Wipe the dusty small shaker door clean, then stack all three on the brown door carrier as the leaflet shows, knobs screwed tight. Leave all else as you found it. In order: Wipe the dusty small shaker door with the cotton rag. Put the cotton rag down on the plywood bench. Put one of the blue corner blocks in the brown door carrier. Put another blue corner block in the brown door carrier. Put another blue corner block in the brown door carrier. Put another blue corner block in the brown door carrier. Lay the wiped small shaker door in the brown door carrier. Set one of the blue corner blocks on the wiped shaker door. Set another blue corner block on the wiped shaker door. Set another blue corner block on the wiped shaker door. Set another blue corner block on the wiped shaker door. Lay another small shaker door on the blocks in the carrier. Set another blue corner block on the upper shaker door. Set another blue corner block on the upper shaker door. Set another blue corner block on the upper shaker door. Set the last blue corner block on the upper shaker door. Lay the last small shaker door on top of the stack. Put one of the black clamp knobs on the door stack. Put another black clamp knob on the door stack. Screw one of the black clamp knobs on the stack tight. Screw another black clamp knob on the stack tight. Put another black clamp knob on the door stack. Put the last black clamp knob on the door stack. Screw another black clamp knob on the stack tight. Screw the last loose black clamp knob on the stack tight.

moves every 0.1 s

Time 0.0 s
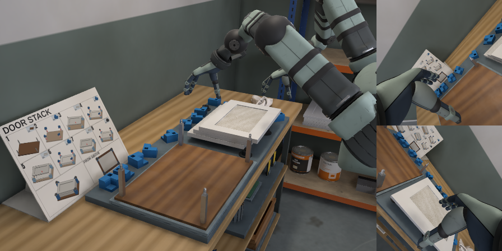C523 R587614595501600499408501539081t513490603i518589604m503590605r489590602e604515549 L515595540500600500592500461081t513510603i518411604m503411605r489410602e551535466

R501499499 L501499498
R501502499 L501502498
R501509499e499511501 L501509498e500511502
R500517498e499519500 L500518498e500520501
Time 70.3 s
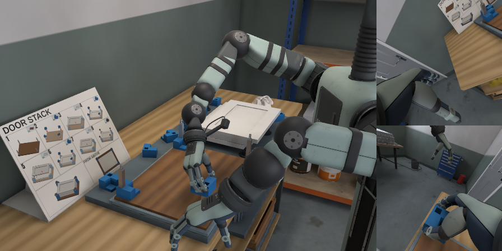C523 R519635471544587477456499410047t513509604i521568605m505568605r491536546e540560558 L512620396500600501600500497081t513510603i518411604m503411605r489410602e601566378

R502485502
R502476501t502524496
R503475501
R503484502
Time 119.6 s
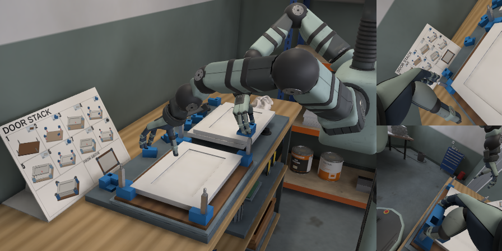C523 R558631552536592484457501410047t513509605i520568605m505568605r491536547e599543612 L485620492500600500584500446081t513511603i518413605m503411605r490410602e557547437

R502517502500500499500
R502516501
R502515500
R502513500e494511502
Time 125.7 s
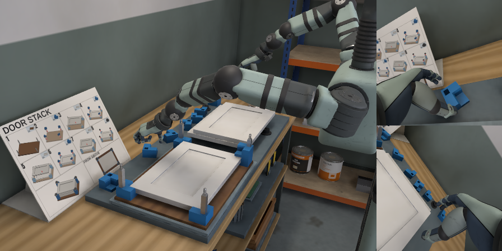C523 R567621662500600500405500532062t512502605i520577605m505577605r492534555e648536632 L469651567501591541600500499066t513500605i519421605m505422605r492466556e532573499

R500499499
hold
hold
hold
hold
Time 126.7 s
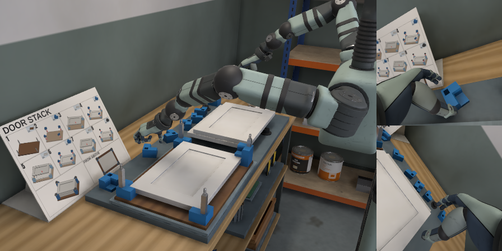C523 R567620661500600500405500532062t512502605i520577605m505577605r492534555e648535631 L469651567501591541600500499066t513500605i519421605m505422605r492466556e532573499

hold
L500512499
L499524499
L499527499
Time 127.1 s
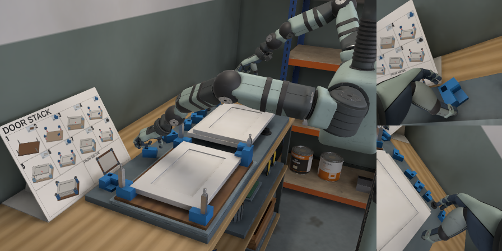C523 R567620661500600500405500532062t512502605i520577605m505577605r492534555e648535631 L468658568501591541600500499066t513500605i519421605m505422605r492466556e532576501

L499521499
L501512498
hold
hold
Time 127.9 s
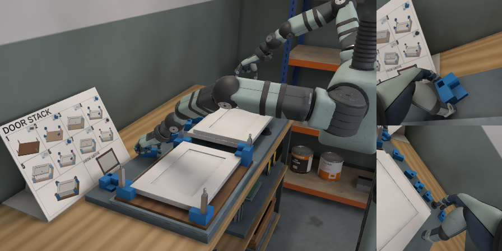C523 R567620661500600500405500532062t512502605i520577605m505577605r492534555e648535631 L468662567501591541600500499058t513497605i519426605m505426605r492466556e532581502

Lt500497500i500505500m500505500
Lt500497500i500505500m500505500
Lt500497500i501505500m500505500
Lt500496500i501505500m500505500
Lt500501500i500505500m500505500
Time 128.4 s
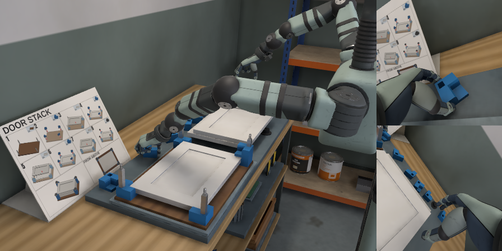C523 R567620661500600500405500532062t512502605i520577605m505577605r492534555e648535631 L468662567501591541600500499050t513494605i520432605m505432605r492466556e532581502

Lt500496500i499502500m500502500
Lt501485499i499505499m500505498r500500498
Lt501475497i499508499m500508498
Lt501476497i499510499m500509498r500500497
Lt501475496i499512498m500512497
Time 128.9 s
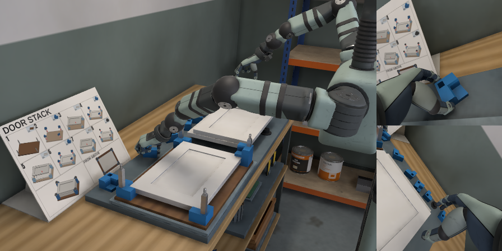C523 R567620661500600500405500532062t512502605i520577605m505577605r492534555e648535631 L468662567501591541600500499047t513492605i519433605m505433605r492466553e532581502

L500498499i499513498r500500498
L500489499t502476496m499513497r500500498
L501479499r500500498
L501476498
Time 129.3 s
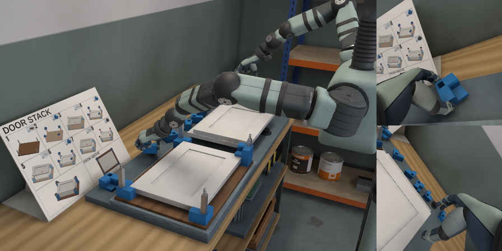C523 R567620661500600500405500532062t512502605i520577605m505577605r492534555e648535631 L468658568501591541600500499046t513492605i519433605m505433605r492466551e532578501

L501479498r500500498
L501487498
L500494499
Lm500512497r500499498
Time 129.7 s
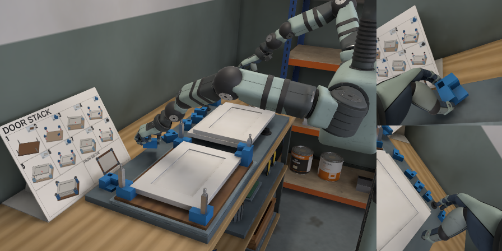C523 R567620661500600500405500532062t512502605i520577605m505577605r492534555e648535631 L468652568501591541600500499046t513492605i519433605m505433605r492466549e532574500

hold
hold
L500483495500501501500
L499467489500502501500t501476496r500499499
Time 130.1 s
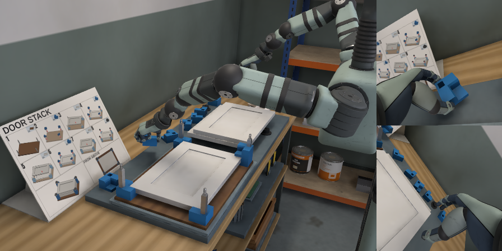C523 R567621661500600500405500532062t512502605i520577605m505577605r492534555e648535631 L468648567500591541600501498046t513492605i519433605m505433605r492465548e532572499

L496461472500505500500
L492466454501508500500
L489475443501509500500e498487445
L489485439501510499500
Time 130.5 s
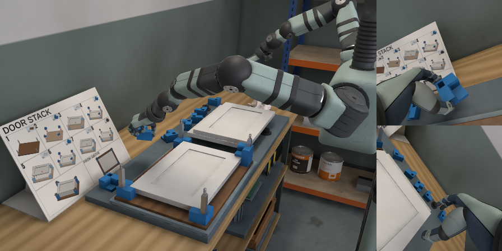C523 R567620661500600500405500532062t512502605i520577605m505577605r492534555e648535631 L465635547505591541599501487046t513492605i519433605m505433605r492464547e533562481

L488488438501511499500
L489489439500512500500
L489489439500511500500
L489489439500511500500
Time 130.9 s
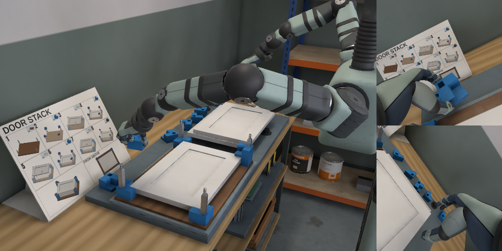C523 R567620661500600500405500532062t512502605i520577605m505577605r492534555e648535631 L461632524511591540596501472046t513492605i519433605m505433605r492464547e536561461

L489489439501511500500
L489490441501511500500
L491492452500508500500
L494494467500506500500
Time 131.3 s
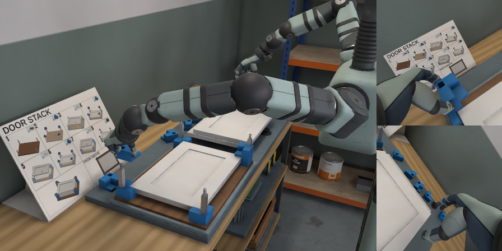C523 R567620661500600500405500532062t512502605i520577605m505577605r492534555e648535631 L457627498517591538590501457046t513492605i519433605m505433605r492464547e539564451

L498496482
L500498494
L501498499
hold
hold
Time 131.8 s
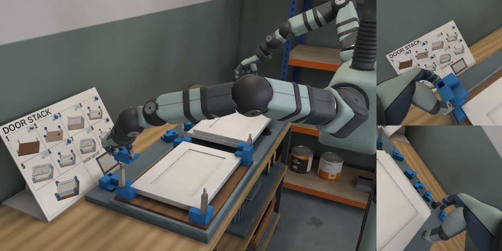C523 R567620661500600500405500532062t512502605i520577605m505577605r492534555e648535631 L457627495518591538590501456046t513492605i519433605m505433605r492464547e539565450

hold
hold
hold
L502499501
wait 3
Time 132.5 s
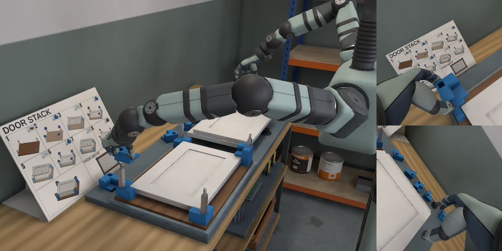C523 R567620661500600500405500532062t512502605i520577605m505577605r492534555e648535631 L457627495518591538590501456046t513492605i519433605m505433605r492464547e539564450

L501506500
L501514499
L501518499
L501517499
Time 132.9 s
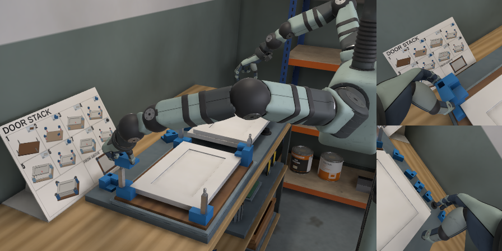C523 R567620661500600500405500532062t512502605i520577605m505577605r492534555e648535631 L457631495518591538590501456046t513492605i519433605m505433605r492464547e538567450

L502515500500500500500
L502513500
L502507500
hold
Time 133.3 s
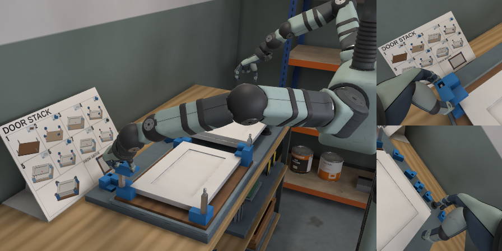C523 R567620661500600500405500532062t512502605i520577605m505577605r492534555e648535631 L457638495518591538590501456046t513492605i519433605m505433605r492464547e537570451

hold
L501513500
L501527500
L501530500
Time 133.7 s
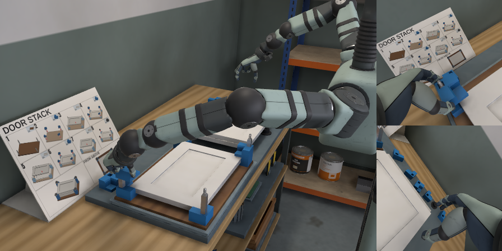C523 R567620661500600500405500532062t512502605i520577605m505577605r492534555e648535631 L457642495518591538590501456046t513492605i519433605m505434605r492464547e536573452

L501523500t500482498i500509499m500509498
L502512500t500494500i500503500m500503500
Lt500501500i500499500m500499500
hold
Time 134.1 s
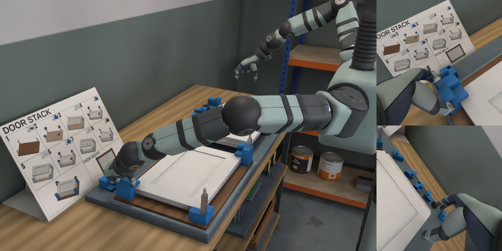C523 R567620661500600500405500532062t512502605i520577605m505577605r492534555e648535631 L457650495518591538590501456049t512494605i520433605m505433605r492464547e535577452

Li500499500m500499500
Lt500501500i500499500m500499500
Lt500502500i500497500m500497500
Lt500506500i500493500m500492500r500501502
Lt500505500i500493500r500501504
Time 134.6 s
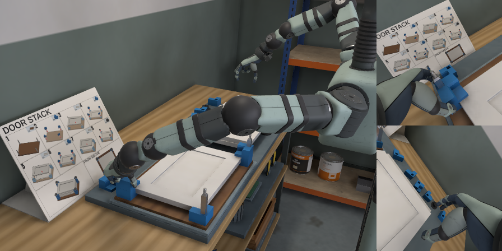C523 R567620661500600500405500532062t512502605i520577605m505577605r492534555e648535631 L457650495518591538590501456056t512497605i520428605m505428605r492464547e535577452

Lt500502500r500500505
Lt500499500r500501505
Lr500501504
Lr500501503
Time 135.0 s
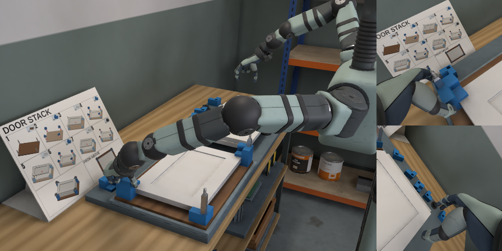C523 R567620661500600500405500532062t512502605i520577605m505577605r492534555e648535631 L457650495518591538590501456062t512499605i520424605m505424605r492466554e535577452

Lr500500502
hold
Lr500500501
hold
L501496500t500501500i500498500m500498500
L501483499
L503468496499499500500i500498500m500498500
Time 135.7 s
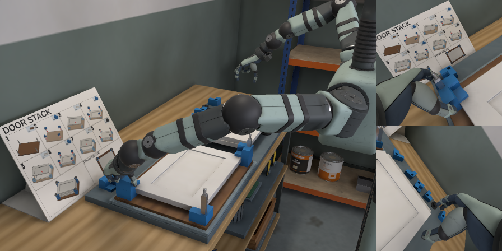C523 R567620661500600500405500532062t512502605i520577605m505577605r492534555e648535631 L457648495518591538590501456064t512499605i520422605m505422605r492466555e535576452

L506457484496496502500
L510456470493492503500e520466476
L514467457490489504500
L516481448488487504500
